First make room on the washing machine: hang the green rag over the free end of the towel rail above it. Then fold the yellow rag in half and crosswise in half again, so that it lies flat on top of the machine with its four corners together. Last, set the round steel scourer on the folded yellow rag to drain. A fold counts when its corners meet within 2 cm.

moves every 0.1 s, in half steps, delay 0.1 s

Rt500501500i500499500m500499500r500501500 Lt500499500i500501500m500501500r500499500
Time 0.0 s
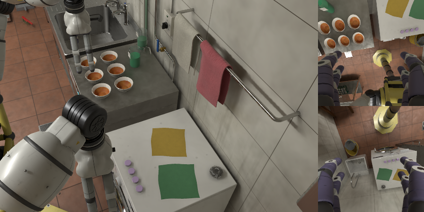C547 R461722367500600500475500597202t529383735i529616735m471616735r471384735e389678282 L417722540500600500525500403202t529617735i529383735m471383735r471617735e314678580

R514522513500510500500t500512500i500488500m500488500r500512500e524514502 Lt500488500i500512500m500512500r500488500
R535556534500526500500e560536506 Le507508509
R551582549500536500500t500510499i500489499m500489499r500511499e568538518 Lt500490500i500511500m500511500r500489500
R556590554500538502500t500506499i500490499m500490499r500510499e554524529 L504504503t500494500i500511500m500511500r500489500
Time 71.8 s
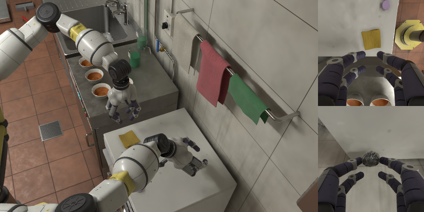C547 R560815452563573527460500592057t530459735i529542735m471539734r471461734e451717332 L463812520501600500409501459039t530532734i529468735m471469734r471532735e369702588

R412498554 L453428563e441474537
R410498554 L447428560e437474538
R410502554 L445430560e433478537
R412500554 L441432559e431482537
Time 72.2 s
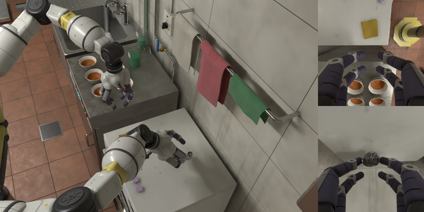C547 R539816464563573527460500592057t530459735i529542735m471539734r471461734e449712338 L453794535501600499409501460039t530532734i529468735m471469734r471532735e351696599

R412500552 L436434556e431486535
R412500554 L436434554e432486533
R412502554 L438434556e434490529
R412500554 L438432556e433492527
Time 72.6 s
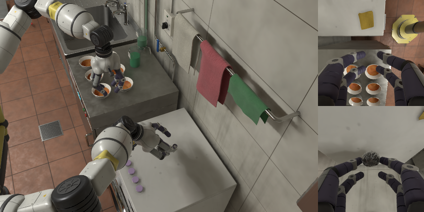C547 R520815476563573527460500592057t530459735i529542735m471539734r471461734e447708347 L439780547502600499409501460039t530532734i529468735m471469734r471532735e334694608

R414500552 L436434556e435494525
R412502552 L440436553e439496522
R419506549498494502500 L464462532
R425514546498486502500 L488486512
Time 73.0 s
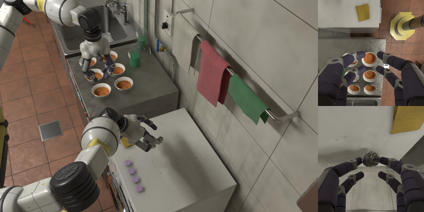C547 R504815486563573527460500592057t530459735i529542735m471539734r471461734e445706355 L428768557502600499409501460039t530532734i529468735m471469734r471532735e323694613

R436518542500476502500
R438522540502468502500
R441524539502464502500e509512485 L498500498
R443528539502462502500e508514487
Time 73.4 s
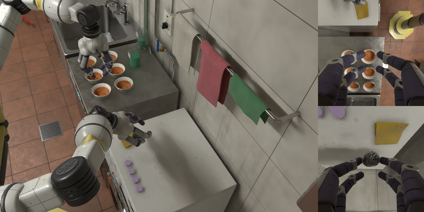C547 R488819495558573536447501585057t530459735i529542735m471539734r471461734e445708359 L426766558500600499409500460039t530532734i529468735m471469734r471532735e322694613

R447528538502462500500e509516485
R450528534502464502500
R468514521502476502500
hold
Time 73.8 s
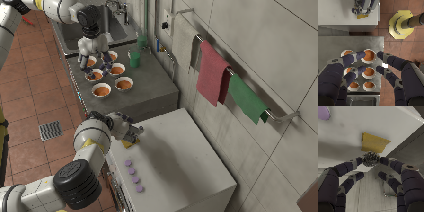C547 R476825504547573550427501568057t530459735i529542735m471539734r471461734e446710358 L426766558500600500409500459039t530532734i529468735m471469734r471532735e322694613

R500500500
hold
hold
hold
